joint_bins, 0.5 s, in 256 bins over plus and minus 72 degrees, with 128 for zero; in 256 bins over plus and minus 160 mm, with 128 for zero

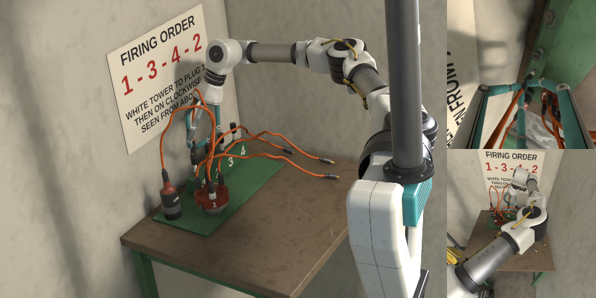R joints 102 59 -107 54 -63 66 11, 721 -459 168, 36 25 -90, -88 40 -25, 9, tips 0 -7 198, 17 9 199, -6 3 199. Torso joints 357. Base. Camera -255 1058 1125, 44 -76 -48, -89 -43 -13

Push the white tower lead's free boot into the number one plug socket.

129 119 124 120 123 134 131 0 128 121 131 137 133 133 120 134 133 128 128 128 128
